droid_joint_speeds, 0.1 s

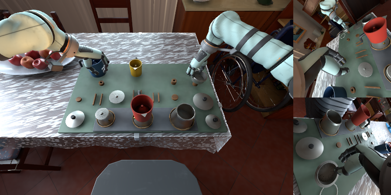R joints 73 53 -56 76 131 -107 -45, 552 -229 884, 13 -28 -95, -40 86 -31, 26, tips 12 19 105, 18 57 105, 3 58 105. L joints 74 77 -58 116 113 -63 12, 482 174 970, 0 1 -100, -50 86 1, 15, tips 12 -26 104, 18 -53 105, 4 -53 105. Torso joints 211. Head 0 49. Camera 155 1 1318, 52 0 -85, 0 -100 0

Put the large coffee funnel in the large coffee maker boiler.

[-0.01, -0.03, 0.00, -0.05, -0.03, 0.01, -0.03, 0.86, 0.000, 0.000, 0.000, 0.000, 0.000, 0.000, 0.000, 0.000, 0.000, 0.00, -0.01, 0.00, -0.01, 0.00, 0.00, 0.00, 0.81, 0.000, 0.000, 0.000, 0.000, 0.000, 0.000, 0.000, 0.000, 0.000, 0.000, 0.00, 0.00]
